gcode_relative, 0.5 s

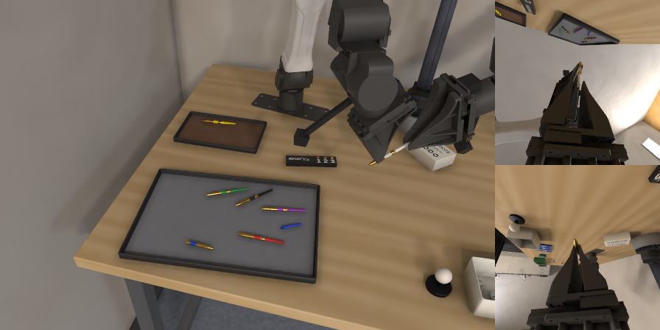R 332 -38 924, -24 53 -81, -80 -58 -15, 5. L 290 12 944, 59 -75 -29, 78 63 -4, 16. Camera 958 11 1398, -69 -33 -64, -43 90 0

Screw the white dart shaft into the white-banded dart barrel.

T1 G91 G1 X0.0 Y0.0 Z0.0 A0.0 B0.0 C0.0 S0.9
T2 G91 G1 X0.7 Y-3.6 Z3.7 A-29.5 B47.9 C19.7 S15.9
